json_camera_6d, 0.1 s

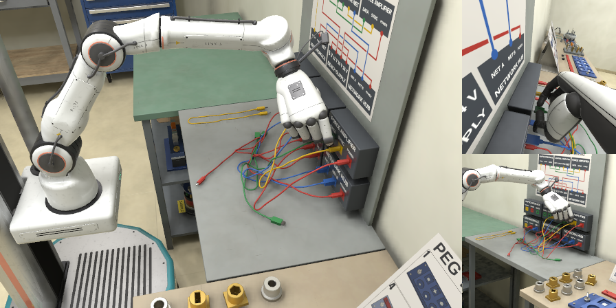R 247 -39 1021, 44 67 59, 5 64 -77, 0, tips 20 52 155, 27 82 157, 9 65 89, -14 61 79, -31 59 72. Base. Camera 775, -3 -78 -62
{"arm": {"position": [0.247, -0.039, 1.021], "rotation": [0.894, -0.368, -0.254, 0.046, 0.640, -0.767], "gripper": 0.000, "thumb": [0.020, 0.052, 0.155], "index": [0.027, 0.082, 0.157], "middle": [0.009, 0.065, 0.089], "ring": [-0.014, 0.061, 0.079], "little": [-0.031, 0.059, 0.072]}, "base": [0.000, 0.000, 0.000]}

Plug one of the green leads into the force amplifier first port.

{"arm": {"position": [0.250, -0.040, 1.022], "rotation": [0.894, -0.371, -0.251, 0.050, 0.639, -0.768], "gripper": 0.000, "thumb": [0.028, 0.076, 0.141], "index": [0.030, 0.058, 0.141], "middle": [0.009, 0.065, 0.089], "ring": [-0.015, 0.062, 0.079], "little": [-0.031, 0.059, 0.072]}, "base": [0.000, 0.000, 0.000]}
